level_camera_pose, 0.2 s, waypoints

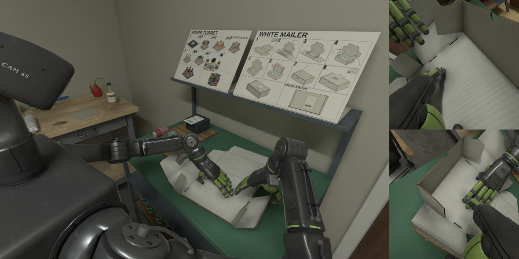R 224 521 445, 30 95 -14, -75 32 58, 96, tips 16 17 107, 26 140 101, 4 149 106, -17 142 101, -37 122 87. L 51 624 609, -3 100 5, -82 -5 58, 96, tips 16 -18 106, 26 -140 100, 4 -151 103, -17 -142 101, -37 -121 87. Base. Camera 1501, -1 48 88, 100 1 0
R556630361530595486425532558096t500500500i500500500m500500500r500500500l500500500 L513656402497600505418495558096t500500500i500500500m500500500r500500500l500500500 B500500500

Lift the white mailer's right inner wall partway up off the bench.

R550626366517598495421516560096t500501500 L512661402494600505418492557096m498510509r500500501
